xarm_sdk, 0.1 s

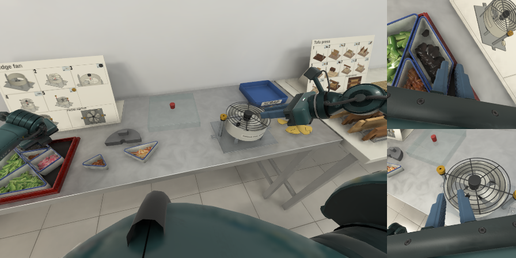R 424 -333 195, 64 46 -61, 58 -81 -1, 21. L 613 493 42, 41 46 -79, 75 -66 0, 13. Base. Camera 108 -17 510, 68 -15 -72, -22 -98 0
right.set_servo_cartesian([423.6, -332.6, 195.0, -179.4, -52.4, 35.0])
right.set_gripper_position(163)
left.set_servo_cartesian([613.4, 492.7, 41.5, 180.0, -38.1, 48.7])
left.set_gripper_position(100)
base.move(0.0, 0.0, 0.0)

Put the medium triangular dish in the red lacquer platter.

left.set_servo_cartesian([612.4, 492.9, 50.5, 180.1, -38.1, 48.6])
